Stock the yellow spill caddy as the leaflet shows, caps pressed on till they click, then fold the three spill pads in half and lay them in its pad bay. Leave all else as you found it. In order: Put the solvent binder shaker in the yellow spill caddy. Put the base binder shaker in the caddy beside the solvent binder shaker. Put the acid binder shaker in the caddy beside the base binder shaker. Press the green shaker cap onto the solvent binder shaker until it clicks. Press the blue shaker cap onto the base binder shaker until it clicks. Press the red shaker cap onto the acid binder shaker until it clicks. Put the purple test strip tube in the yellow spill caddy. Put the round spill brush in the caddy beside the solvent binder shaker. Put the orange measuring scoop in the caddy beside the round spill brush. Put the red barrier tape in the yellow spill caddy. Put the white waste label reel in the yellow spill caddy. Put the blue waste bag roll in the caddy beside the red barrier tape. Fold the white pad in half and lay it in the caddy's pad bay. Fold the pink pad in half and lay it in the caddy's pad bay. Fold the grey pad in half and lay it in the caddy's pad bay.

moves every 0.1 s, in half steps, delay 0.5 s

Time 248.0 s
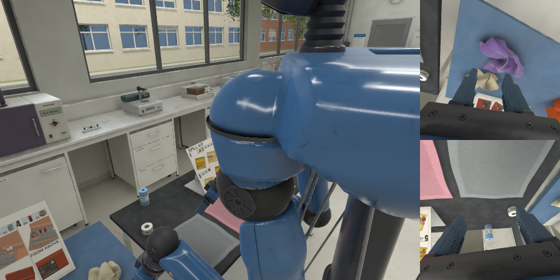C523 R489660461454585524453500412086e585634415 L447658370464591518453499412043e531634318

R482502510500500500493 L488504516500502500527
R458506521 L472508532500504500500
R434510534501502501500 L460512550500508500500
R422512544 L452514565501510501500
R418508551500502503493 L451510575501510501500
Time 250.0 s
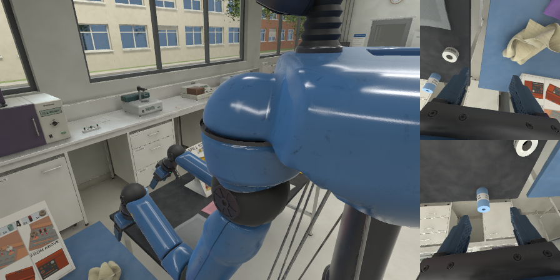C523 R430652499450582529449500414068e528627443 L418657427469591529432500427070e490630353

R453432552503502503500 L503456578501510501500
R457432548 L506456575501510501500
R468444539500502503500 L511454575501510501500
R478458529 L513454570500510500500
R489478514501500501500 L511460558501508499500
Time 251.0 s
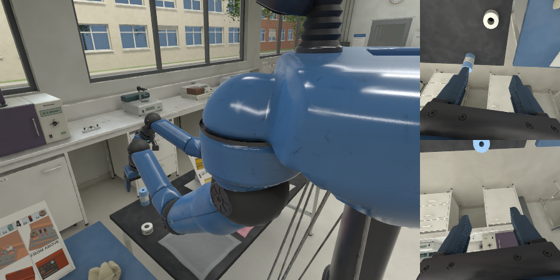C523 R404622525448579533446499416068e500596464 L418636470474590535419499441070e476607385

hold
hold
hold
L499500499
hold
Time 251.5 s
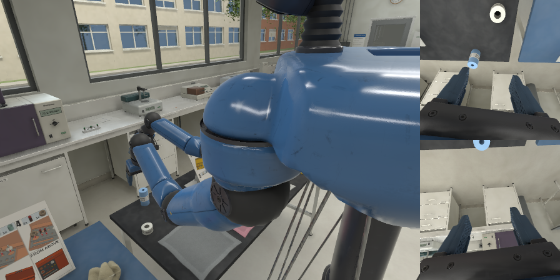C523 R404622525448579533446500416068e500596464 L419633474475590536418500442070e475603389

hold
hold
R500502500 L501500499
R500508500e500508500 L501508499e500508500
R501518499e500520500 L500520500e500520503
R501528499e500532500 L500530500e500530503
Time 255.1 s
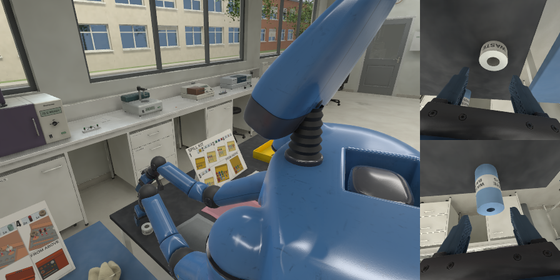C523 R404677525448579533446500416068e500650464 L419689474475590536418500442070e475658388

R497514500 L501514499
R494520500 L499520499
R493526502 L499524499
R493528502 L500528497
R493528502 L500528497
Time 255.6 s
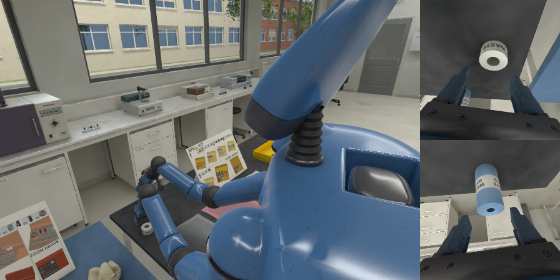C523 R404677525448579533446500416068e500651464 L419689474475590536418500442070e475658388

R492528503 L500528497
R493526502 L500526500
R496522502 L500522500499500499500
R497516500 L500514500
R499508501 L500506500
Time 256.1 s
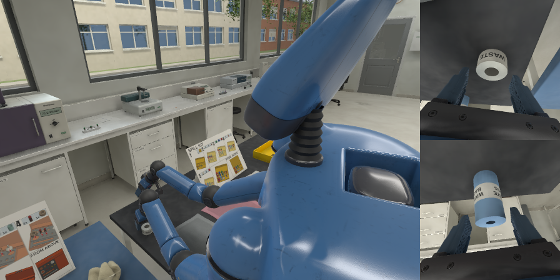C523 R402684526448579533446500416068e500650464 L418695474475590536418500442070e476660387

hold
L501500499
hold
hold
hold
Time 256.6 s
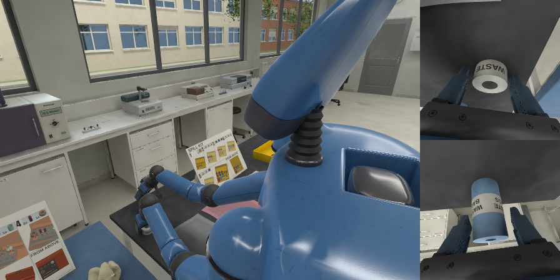C523 R400690526448579533446500416068e499649464 L418701474475590536418500442070e476660387

R500498497
hold
hold
R500500500
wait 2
R500500500500500500493 L500500500500500500493
hold
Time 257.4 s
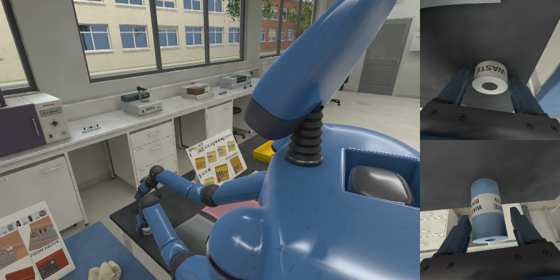C523 R400690526448579533446500416068e499649464 L418701474475590535418500442070e476660386

R501498499
hold
L501498499500500500493
R500500500500500500493 L501498499500500500493
L500500500500500500493
R500498500500500500493 L500500500500500500493
L500498500500500500493
R500498500500500500493
hold
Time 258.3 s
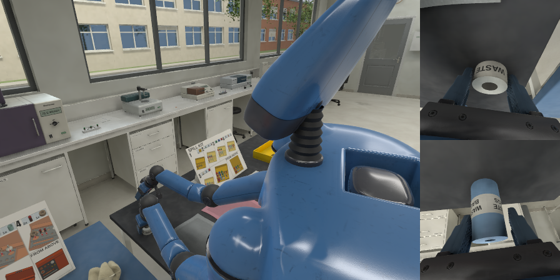C523 R400690526448579533446500416061e499649464 L418701474475590535418500442060e476660386

L501500499500500500493
L501500499500500500504
hold
hold
hold
hold
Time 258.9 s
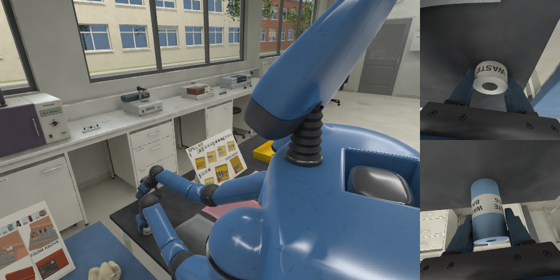C523 R400690526448579533446500416051e498649465 L418701474475590535418500442050e476660387

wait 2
R501496499 L500496500
R501490499e499492499 L500490500e500492500
R501480499e499478499 L500478500e501480499
R500468500e499468499 L501468499e501470499
R501458499e499462499 L501460499e501464499
R501450499e500458500 L501452499e500460500
R501448499e499458499 L500446500e500458500
R500452500e500458500 L500454500e500460500
R500458500e500460500 L500460500e500462500
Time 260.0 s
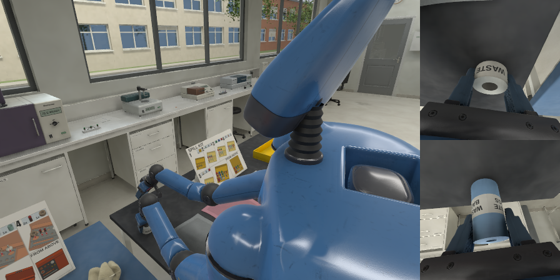C523 R400688526448579533446500416051e499647464 L418699474475590535418500442050e476658387

R500460500e500460500 L500460500e501462499
R501462499e500460500 L500460500e501462499
R501458499e500460500 L501458499e501460499
R501456499e500460500 L501458499e501460499
R501458499e500458500 L501460499e501460499
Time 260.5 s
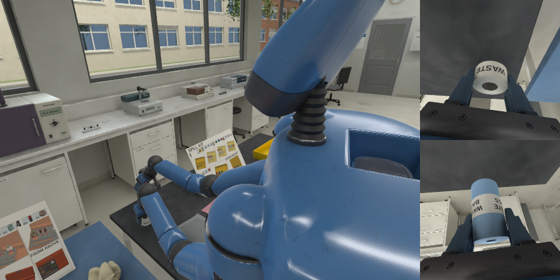C523 R400675526448579533446500416051e498636465 L418686474475590535418500442050e476647387

R500460500e500458500 L500460500e501460499
R500458500e500460500 L500458500e500460500
R500458500e500460500 L500458500e500462500
R501460499e500460500 L500460500e501462499
R501460499e500460500 L501460499e501460499
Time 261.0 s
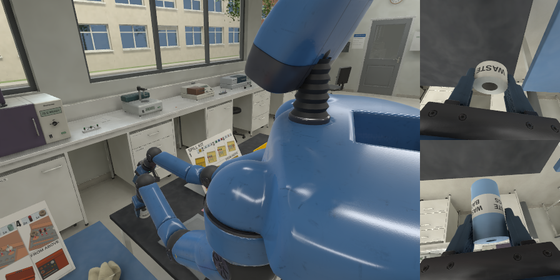C523 R400664526448579533446500416051e498625465 L418675474475590535418500442050e476636387

R501460499e500458500 L501460499e501460499
R501458499e500458500 L501458499e501460499
R501456499e500458500 L500456500e501460501
R500456500e500458500 L500458500e501460501
R500460500e500460500 L500460500e500460500
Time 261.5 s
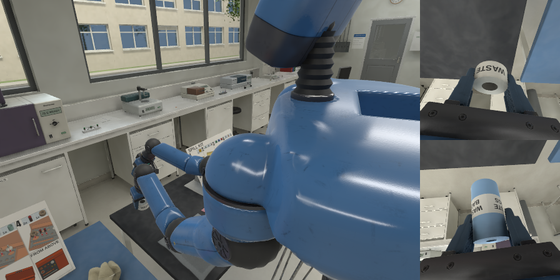C523 R400653526448579533446500416051e498613465 L418664474475590535418500442050e476625387

R503464500e500460500 L501464499e501462499
R503470500e501460499 L501470499e503462497
R500478500e500470500 L501480499e501474499
L500490500
hold
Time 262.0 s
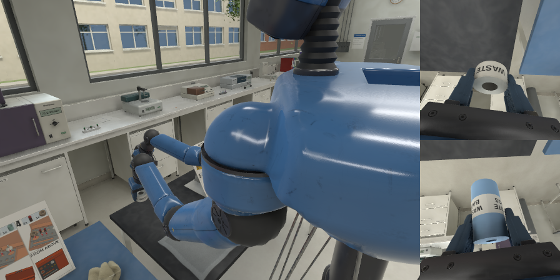C523 R400642526448579533446500416051e498602465 L418653474475590535418500442050e476613387

hold
hold
R501496499
R503496497 L503498497
R514500488 L507500481501498501500
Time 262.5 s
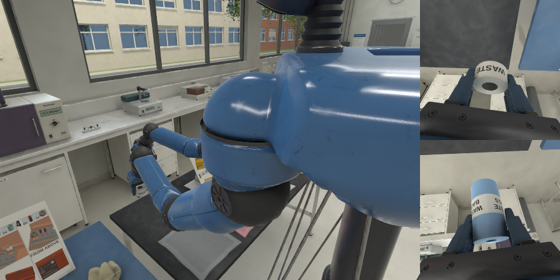C523 R400635526448579533446500416051e498594465 L418646474475590535418500442050e476605386

R531506477 L512504462501494501500
R550510462 L517506436500492500500
R568514449500498500500 L522508416500490500500
R575516442 L526512406500488500500
R577518440 L528512405499488501500
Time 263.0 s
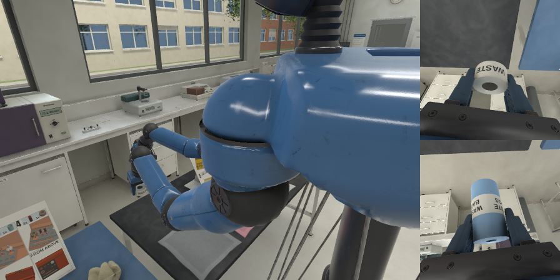C523 R400635526448579533446500416051e499594464 L418646474475590535418500442050e476606386

R577520443500498500500 L525512405497488500500
R575520445 L524514406499488499500
R574520443500498500500 L524514406500488500500
R574520443 L525514405500488500500
R574520443500498500500 L525514405500488500500
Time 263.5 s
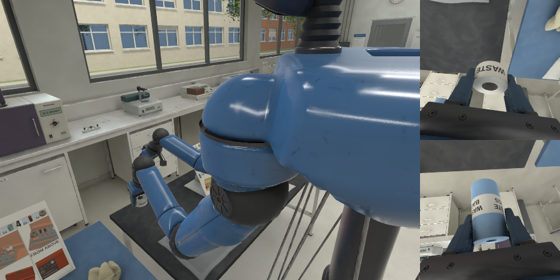C523 R414639515448579532447500415051e511613456 L423649456472590534423500436050e483620373

R575520442 L525514405500488500500
R577520443500498500500 L526514406499488499500
R575518445 L526512406499488499500
R575520445499498499500 L524512406499488501500
R574520443 L524514406499486501500
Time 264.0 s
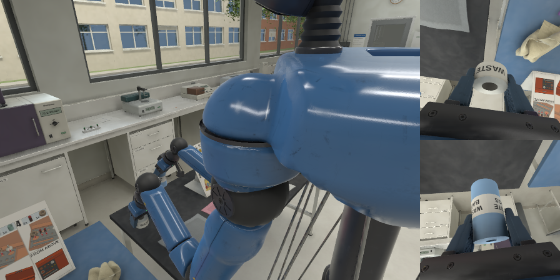C523 R435645499447579532448500414051e531628443 L430652429468590530431500428050e494631353

R574520443501498499500 L524514406500486500500
R574520443501496499500 L526514406500488500500
R575520442 L526512406500488500500
R574520443 L525512408500488500500
R563516455499498501500 L521510423497490500500
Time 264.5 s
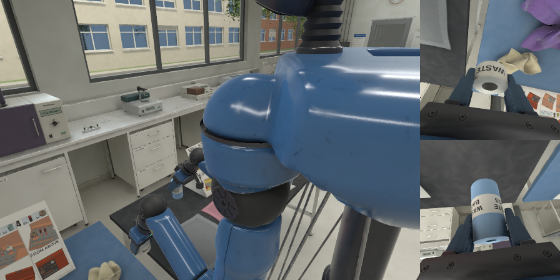C523 R456650484447579531450500414051e552636430 L437656403465590527440500420050e508636335

R546512467 L514508445497492500500
R524506484 L506506470
R506502497 L501502490
L497500500500500500500
hold
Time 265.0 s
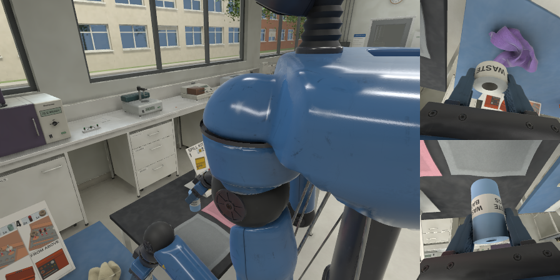C523 R477656468447579530451501413051e577636418 L444660377462590523450501414050e526635319

hold
R501498499
hold
R501498499 L501498499
R501500499 L501498499
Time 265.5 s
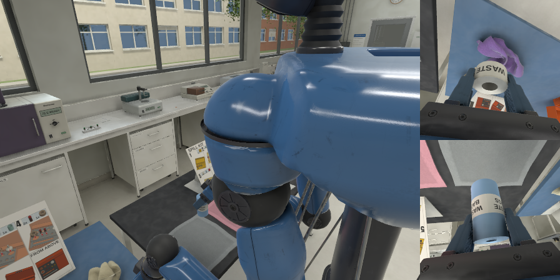C523 R483657463446579529452500412051e585634414 L446661369461590520453500412050e533634317

hold
hold
hold
B499499498
R500498500 B496494491
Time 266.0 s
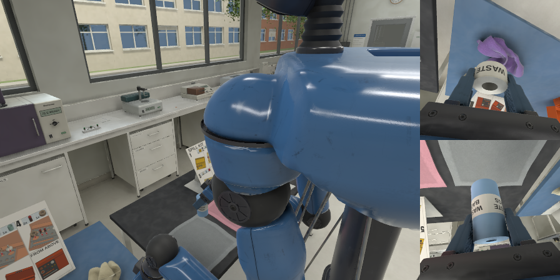C523 R484657463446579529452500412051e585634414 L446661369461590521453500412050e532634317

B491485480
B486475469
B482469461
B479466456
B479465456
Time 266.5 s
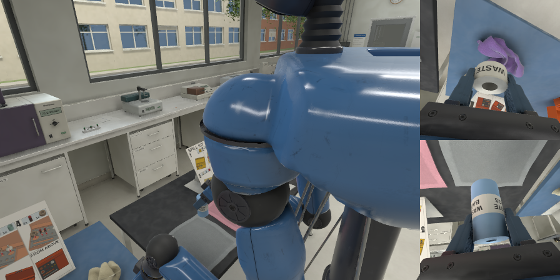C523 R484657463446579530452500412051e586634414 L446661370462590521452500412050e533634317

B480468459
B483473464
B488481473
B494489484
R494500499501500498500
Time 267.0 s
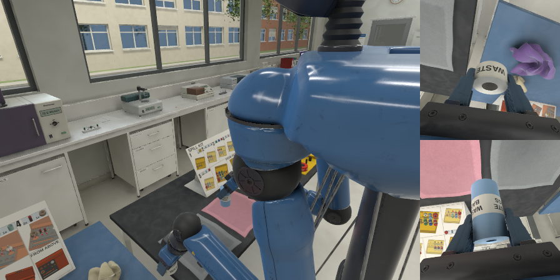C523 R514658482451579536440499420051e605634418 L463661394465590526441500420050e540634328

B500498500
B500495501
R498498499 B500491500
B499488500
B498485500
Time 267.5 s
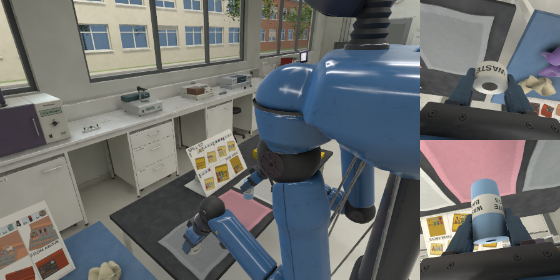C523 R539657491454579542432499427051e624634419 L479661409467590529433499426050e549634337

B498481500
B499479500
B499477500
B499474500
B499471500
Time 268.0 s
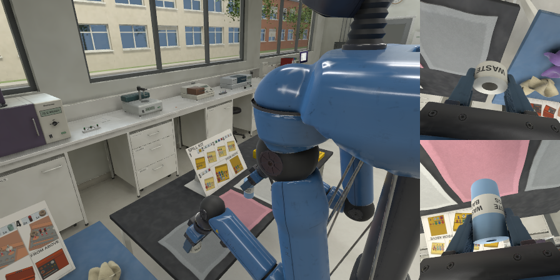C523 R540657494455579542432500426051e626634422 L480661412468590529433500426050e552634340

B498469500
B498466500
B498463501
B498461501
B497459500
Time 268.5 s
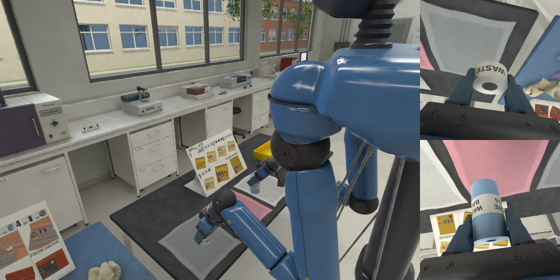C523 R549657503455579542432500426051e635634430 L490661421468590529433500426050e560634348

B497457500
B498455500
B498453500
B497451500
R502500501 B497450500
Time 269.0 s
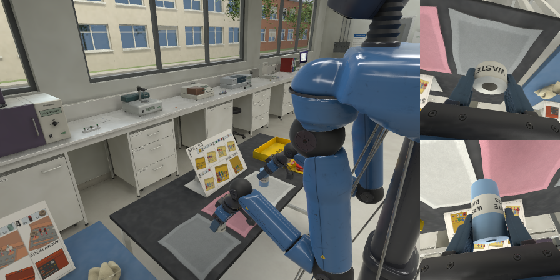C523 R563657517455579542432500426051e649634444 L504661435467590529433500426050e574634362

B497449500
B497447501
B497446501
B497445500
B497444500
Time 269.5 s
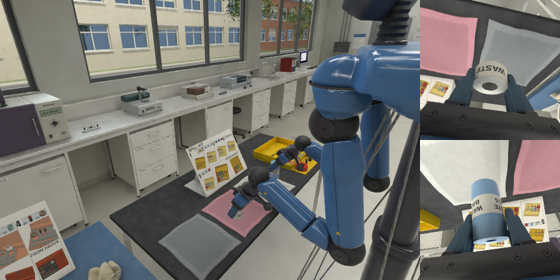C523 R582657535455579542432500426051e667634462 L523661453468590529433500426050e593634380

B497443500
B497443500
B496443500
B496442501
B497442501
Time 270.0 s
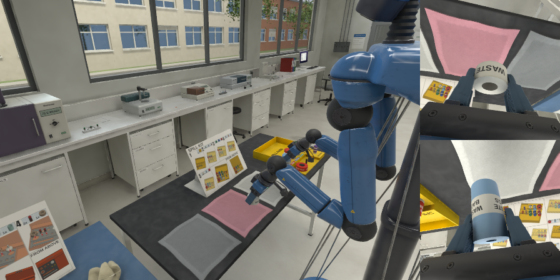C523 R603657556455579542433500426051e688634483 L544661474467590529433500426050e614634400

B497443500
B497443500
B497443500
B497444500
B497445500
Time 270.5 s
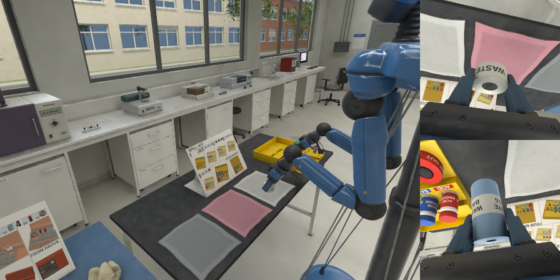C523 R626657579455579541433500426051e711634505 L567661496467590529433500426050e637634423

B497446501
B497447501
B497449500
B497450500
B497451500
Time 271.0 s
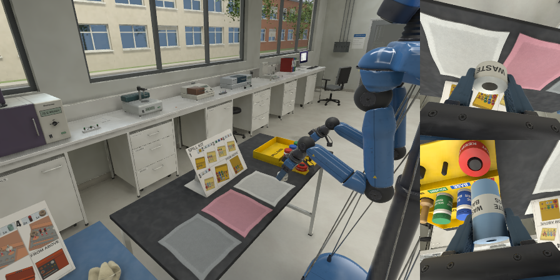C523 R648657601455579541433500426051e733634528 L589661519467590529433500426050e659634445

B497452500
B497455500
B498457500
B498459500
B498461501
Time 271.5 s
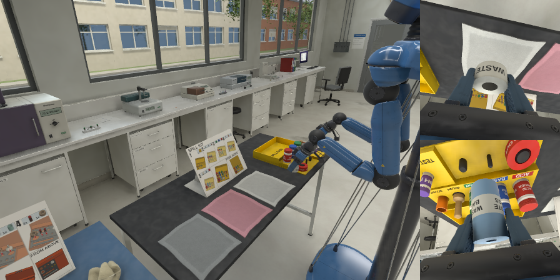C523 R669657621454579541433500426051e754634548 L610661539467590529433500426050e680634466

B498464501
B498467500
B498469500
B498471500
B498474500
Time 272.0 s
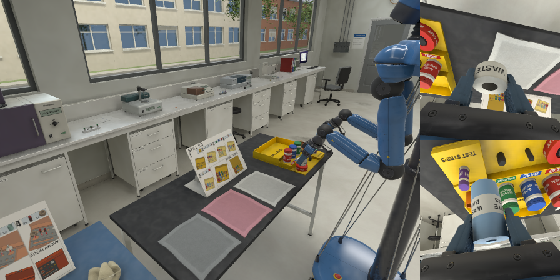C523 R686657639454579541433500426051e772634566 L627661556467590529433500426050e698634483

B499477500
B499480500
B499483500
B499485500
B500488500
